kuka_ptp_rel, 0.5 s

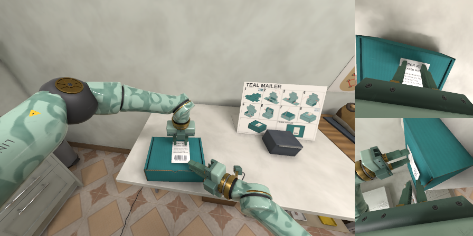R joints 5 34 -32 132 38 -39 -80, 412 -56 967, 65 71 -27, -17 -20 -96, 12. L joints 107 -1 -120 70 -95 75 44, 537 -15 952, 11 0 -99, -1 -100 0, 37. Torso joints 346. Base. Head 0 38. Camera 148 0 1395, 79 0 -61, 0 -100 0

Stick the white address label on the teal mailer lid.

R: PTP_REL {A1 11.95, A2 34.73, A3 -0.42, A4 0.19, A5 41.37, A6 13.68, A7 -18.86}
R: GRIP(75.3)
L: PTP_REL {A1 3.46, A2 2.65, A3 0.46, A4 10.45, A5 -1.62, A6 -0.89, A7 7.61}
L: GRIP(36.2)
SET_torso({t1 1.0})
